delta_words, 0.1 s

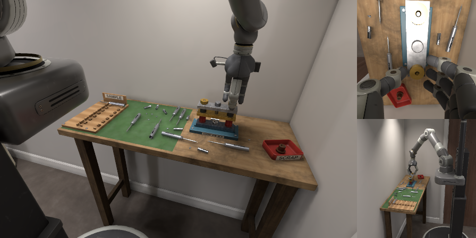R 216 284 629, 1 100 4, 31 -4 95, 39, tips 0 -32 176, 30 29 178, 0 30 178, -30 29 178. Base. Camera 1254, 1 51 86, 100 -2 0

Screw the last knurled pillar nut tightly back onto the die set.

R left 1 up 1 away 3 open 1t500500500i500501500m500500500r500501500 B500500500
